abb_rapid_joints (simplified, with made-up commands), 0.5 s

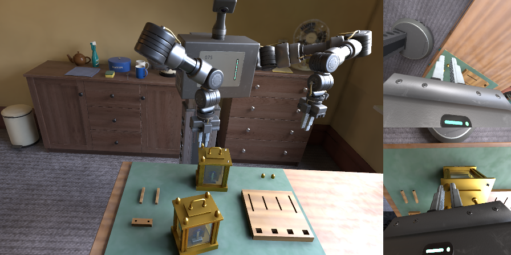R joints 113 14 -119 132 -58 3 -158, 382 -130 185, 0 0 -100, -1 100 0, 15. L joints 124 54 -121 137 -74 11 89, 380 340 238, 0 0 -100, 99 17 0, 14. Torso joints 751. Base. Camera 1220 -406 765, -84 22 -50, 22 97 7
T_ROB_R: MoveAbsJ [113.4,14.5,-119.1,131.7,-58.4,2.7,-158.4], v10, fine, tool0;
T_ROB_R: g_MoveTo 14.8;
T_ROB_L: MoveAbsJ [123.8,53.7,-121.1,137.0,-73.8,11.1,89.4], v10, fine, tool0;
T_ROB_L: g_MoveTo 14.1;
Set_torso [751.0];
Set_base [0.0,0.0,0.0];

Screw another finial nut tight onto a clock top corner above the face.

T_ROB_R: MoveAbsJ [112.5,14.4,-119.4,131.4,-58.4,1.8,-158.6], v20, fine, tool0;
T_ROB_R: g_MoveTo 0.0;
T_ROB_L: MoveAbsJ [123.8,53.6,-121.1,136.9,-73.8,11.1,89.3], v10, fine, tool0;
